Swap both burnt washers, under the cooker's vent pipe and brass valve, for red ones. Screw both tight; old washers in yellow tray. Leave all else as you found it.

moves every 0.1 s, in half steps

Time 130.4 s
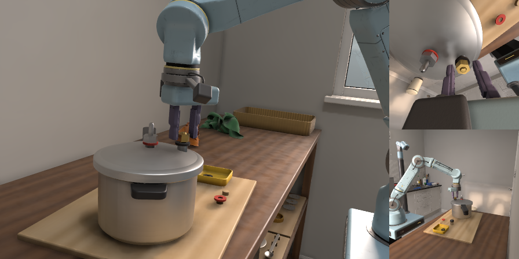C512 R495539404500600500586500552032e572461413

R495500513499614498500
R496500515499616498500
R499500516498614501500
R506500515498614501500
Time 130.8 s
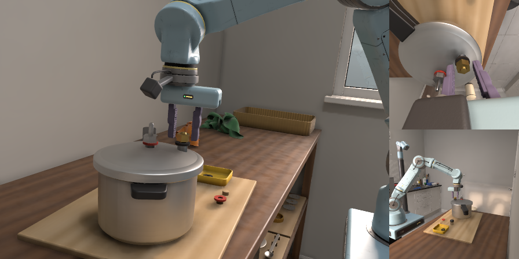C512 R494539407500600500594500467032e571462409

R509500513500612500500
R508500511500614500500
R511500505498598501500
R512500499498572501500
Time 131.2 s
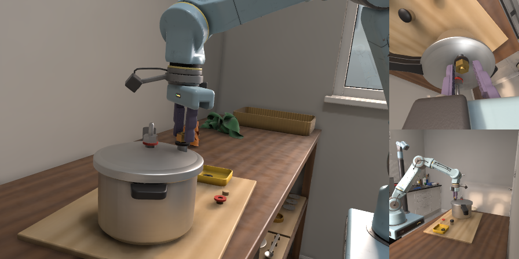C512 R497539409500600500544500410032e573462404

R508500497500542500500
R503500498500516500500
hold
hold
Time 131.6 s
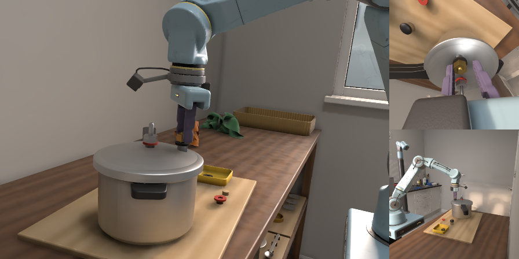C512 R497539409500600500532500405032e574462402

R500500500500498500468
hold
hold
hold
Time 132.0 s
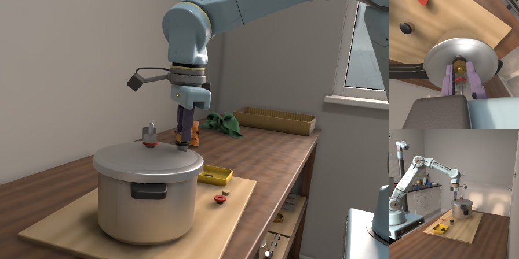C512 R497539409500600500533500406021e574462402

hold
hold
hold
R497500500500484500500
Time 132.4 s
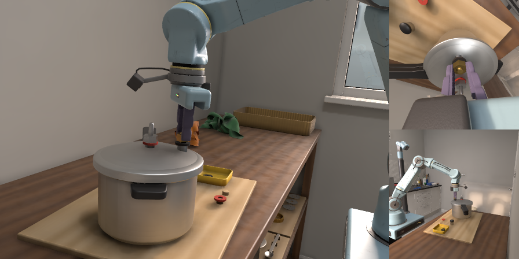C512 R497539409500600500534500406020e574461402

R496500498500460500500
R493500497502430499500
R492500496503404500500
R493500493501392502500
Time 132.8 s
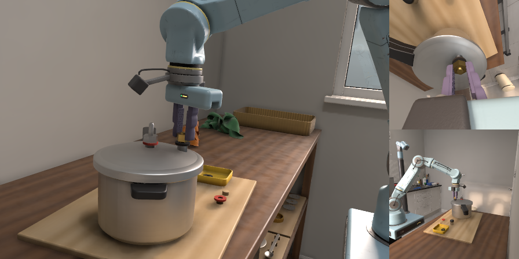C512 R496539408500600500581500441020e573461406

R493500493502390499500
R495498493503392500500
R497498492501392502500
R499498491501390502500
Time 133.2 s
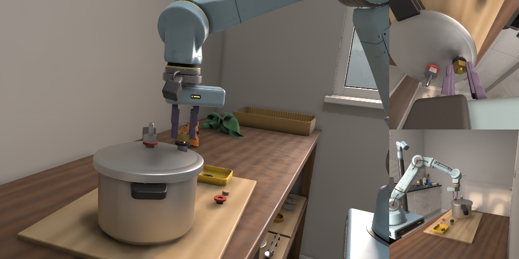C512 R496539406500600500598500520020e572461411

R501498492503390500500
R503498493503388500500
R503498493501388502500
R504498495501390502500
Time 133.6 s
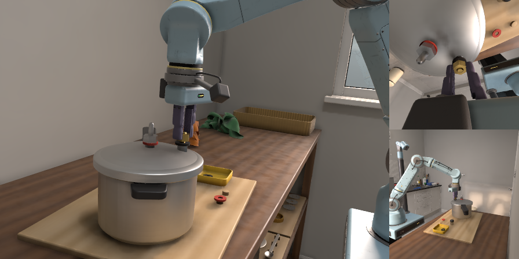C512 R497539404501600500550500586020e572460416

R505500497503390500500
R506500498501388502500
R507500500501390502500
R506500501501392502500
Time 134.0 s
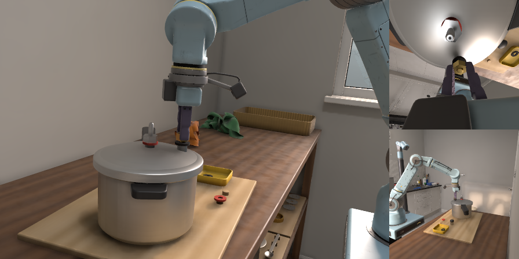C512 R499539404501600500469501595020e573459421

R507500503501394502500
R504498502501408502500
R502496503501428502500
R501496502501454502500
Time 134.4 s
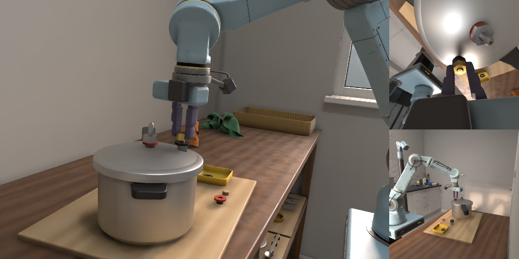C512 R500538405501600500419500559020e573459426

hold
hold
hold
R500496500500500500508
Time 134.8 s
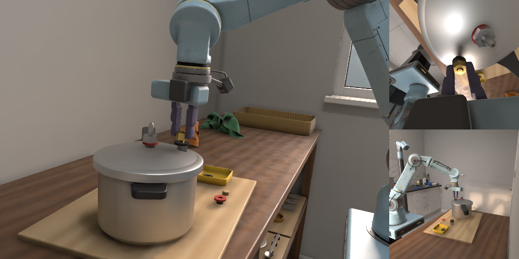C512 R500538405500600500417500556020e573459426

R500490500
R500484500
R502480503500502500500
R509482520500508500500
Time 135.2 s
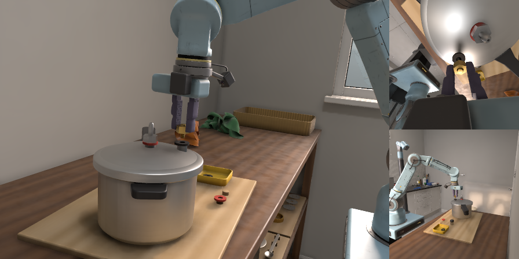C512 R500535405500600500418500557021e574458426

R517490545500518500500
R526506568500530500500
R530524581500538500500
R531540583500540500500
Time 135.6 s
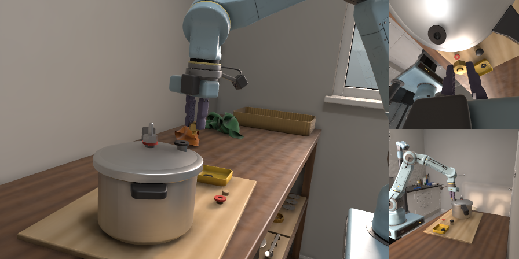C512 R506538421500600500434500575021e580455430

R528554575500540500500
R524568566500540500500
R520580557500542500500
R515588543500542500500
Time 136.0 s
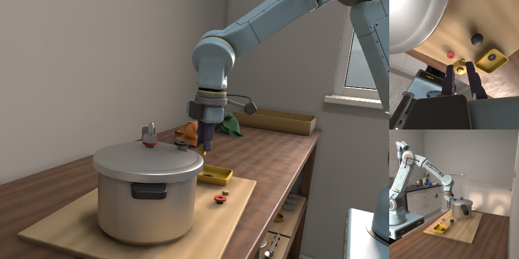C512 R511553434500600500460500592021e579456434

R513592532500540500500e461520500
R508588521500540500500e458524495
R505580511501540502500
R503558505501532502500
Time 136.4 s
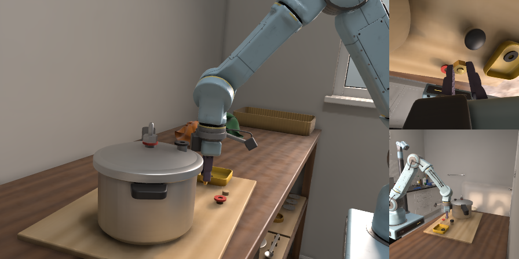C512 R513572438500600500489500599021e570461434

R501532502500522500500
R500514500500512500500
hold
hold
hold
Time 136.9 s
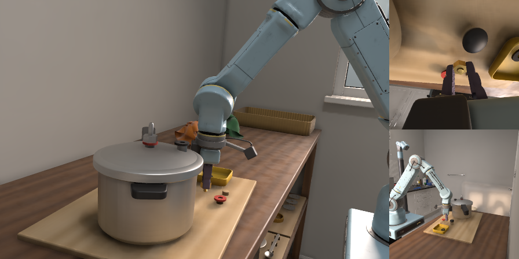C512 R513575438500600500497500600021e568463433

hold
R500504500
R500510500
R500512500
R500510500
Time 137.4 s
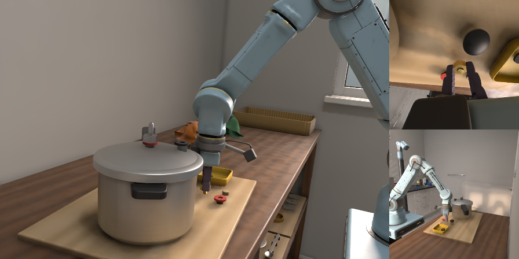C512 R513576438500600500496500600021e566464433

R500508500
R500508500
R500506500
R500500500
hold
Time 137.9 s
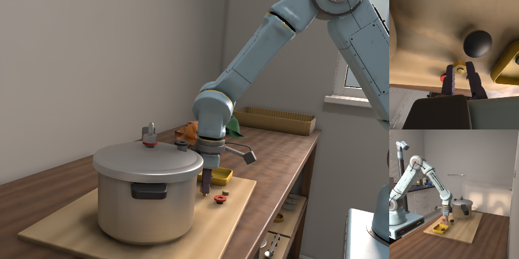C512 R513577438500600500496500600021e566464433

hold
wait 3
R500500500500500500513
hold
hold
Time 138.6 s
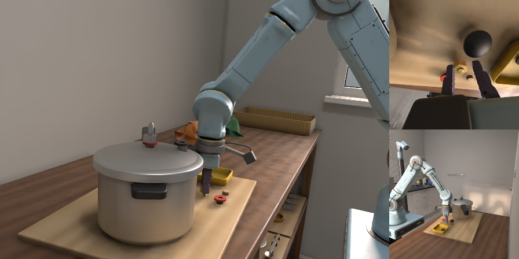C512 R513577438500600500496500600034e566464433

hold
hold
hold
R500498497500500500506
R500496493
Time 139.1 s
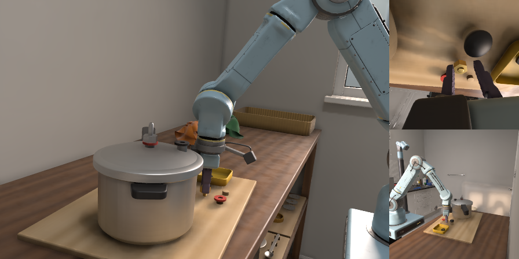C512 R513577438500600500496500600036e566464433

R501492494
R499488498
R500482500
R500474500500502500500
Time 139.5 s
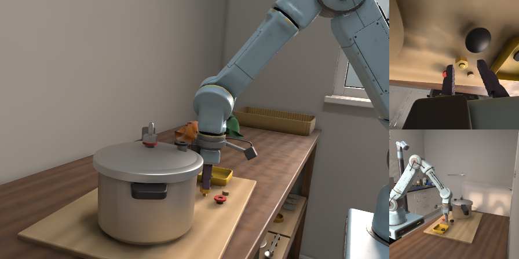C512 R513574437500600500497500600040e568463433

R500458500500504500500
R498442497500506500500
R495424489500510500500
R492408481500514500500
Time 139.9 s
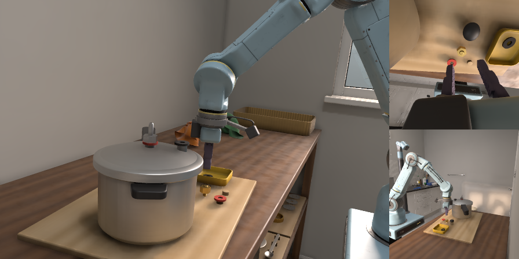C512 R512560436499600500503500600040e575458431

R487406468499516498500
R482412457499516498500
R473424444500514500500
R467436433500514500500
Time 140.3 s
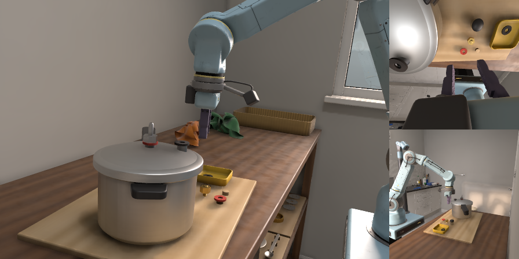C512 R507541425500600500515500599040e581455426

R465452422499516498500
R461468417499516498500
R463482419500514500500
R465496426500514500500
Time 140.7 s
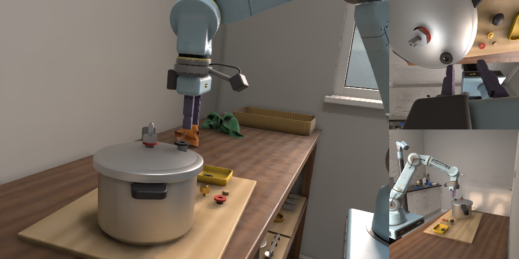C512 R499535408500600501526499597040e577457420

R476506448498512501500
R487510470498508501500
R496506488
R498502497
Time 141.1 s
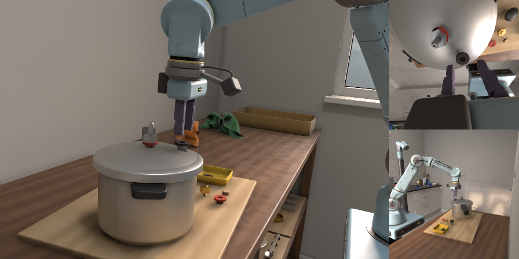C512 R497536402500600500531500595040e573460416

R500500500500500500500
R500500500
R500502500
R500510500
R500520500
R500526500
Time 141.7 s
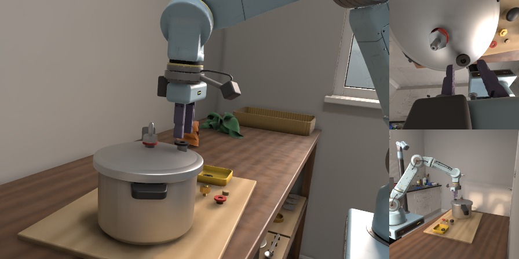C512 R497538402500600500531500595040e572460416

R501524502
R502514503
R502506506
hold
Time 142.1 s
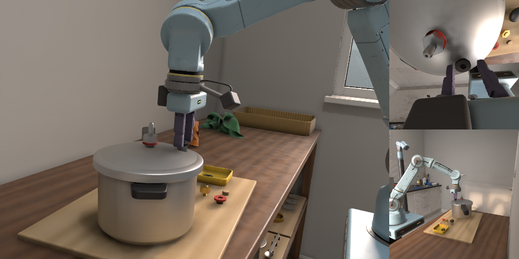C512 R497542403500600500531500595040e572460416

hold
hold
R500500500500500500483
hold
hold
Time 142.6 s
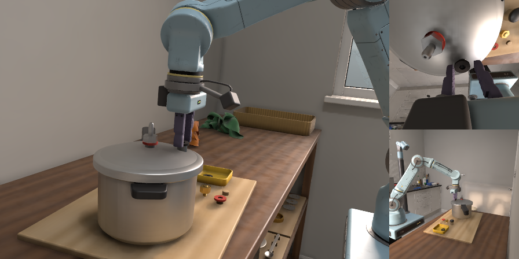C512 R497542403500600500531500595029e572460416

hold
hold
hold
R500500500500500500494
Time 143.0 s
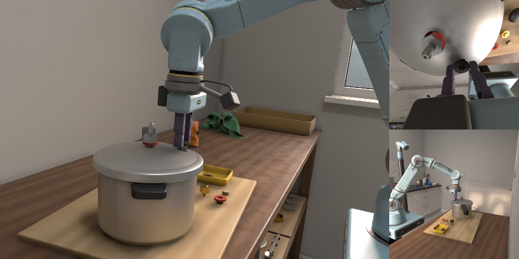C512 R497542403500600500531500595027e572460416

hold
hold
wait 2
R500486500
R502472503
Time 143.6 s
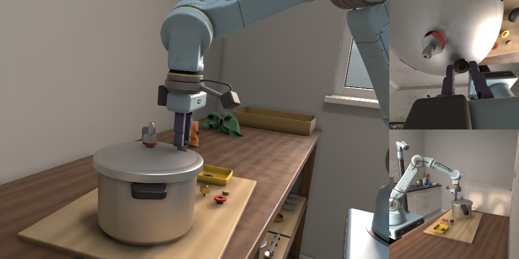C512 R497541403500600500531500595027e572460416

R508468519
R515474538
R526496565
R535520585
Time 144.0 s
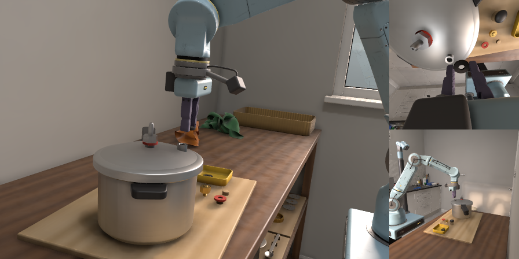C512 R500536411500600500531500595027e577457420

R538536593
R537544591
R538548588
R536552590
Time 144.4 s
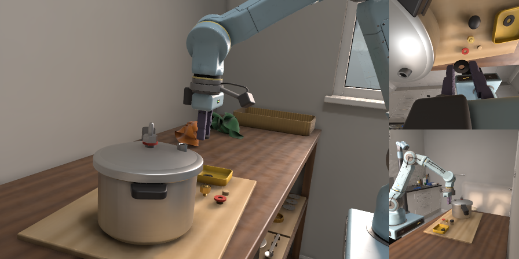C512 R509545431500600500531500595027e580455427

R535556588
R534558584
R534560584
R535560581
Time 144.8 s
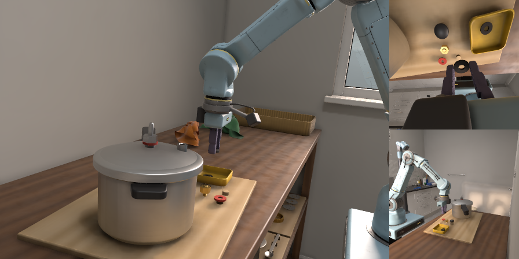C512 R516558450500600499531501595027e579456435

R531562576502502499500
R525558563
R517546542
R511530522
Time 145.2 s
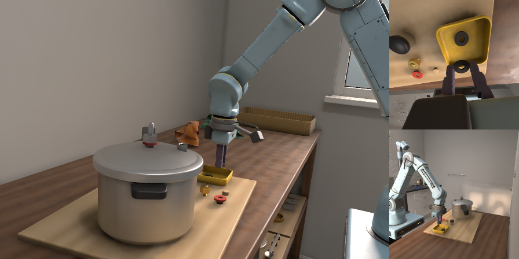C512 R522570463500600500532500595027e574460442

R504514509
hold
R500500500
hold
hold
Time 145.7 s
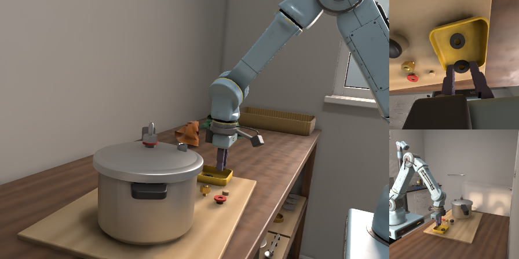C512 R522572464500600500532500595027e573461443

R500506500
R500516500500498500500
R500526500
R499530498
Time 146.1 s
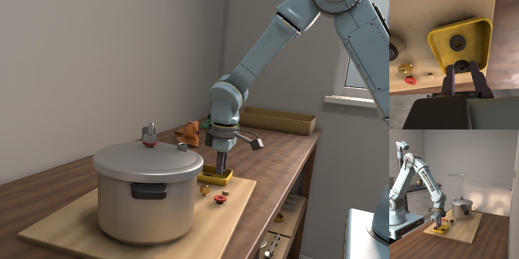C512 R522575464500600500531500595027e571462444

R499526498
R500518500
R500510500
hold
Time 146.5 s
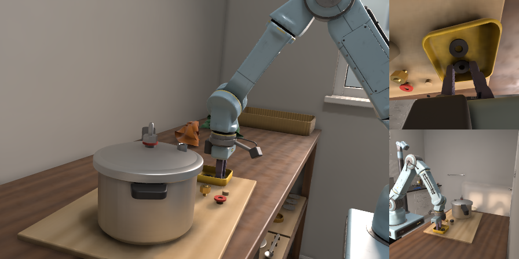C512 R522580464500600500531500595027e568464445

hold
hold
R500500500500500500511
hold
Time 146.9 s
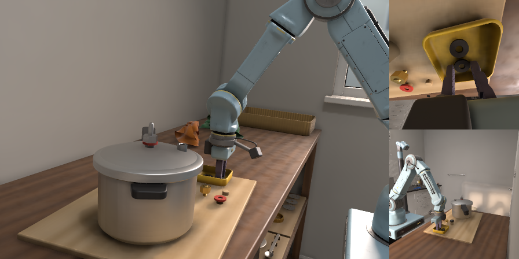C512 R522580464500600500531500595033e568464445

hold
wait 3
R500498497
R498494494
R498490494
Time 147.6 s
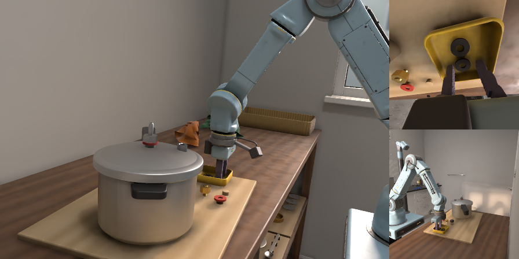C512 R522579463500600500531500595038e569464444

R499486498
R501476502
R500470497
R499474474
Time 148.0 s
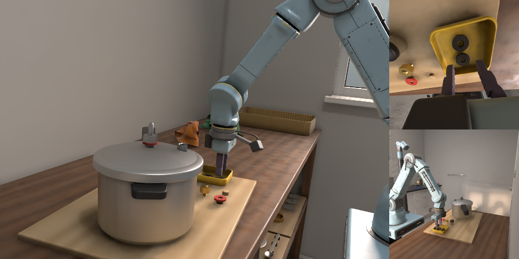C512 R522574463500600500531500595038e572461443

R496480449
R494486429
R493492414
R494496409
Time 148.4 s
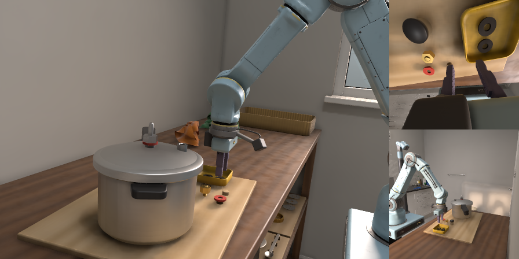C512 R521571449500600500531500595038e574459435

R493498410
R494502419
R495506430
R497508453
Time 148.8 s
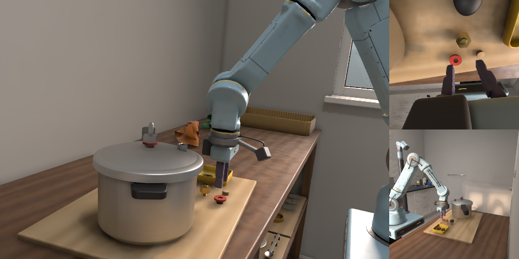C512 R520571431500600501531499595038e573459427

R497508475
R499506491498500501500
hold
R500500500
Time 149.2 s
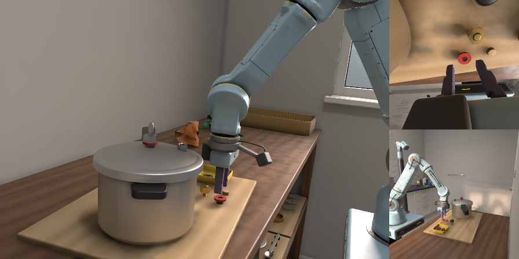C512 R519573427500600500531500595038e573459425

hold
R500502500
R502512503
R505522504
R502528503
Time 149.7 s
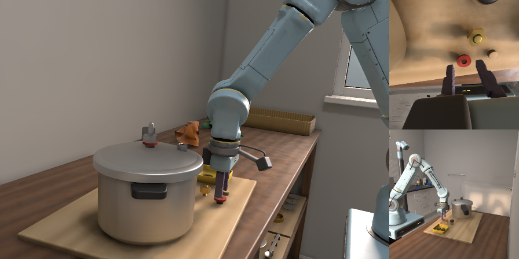C512 R520576428500600500531500595038e571460426

R501526502
R502518503
R502506506
R502500506
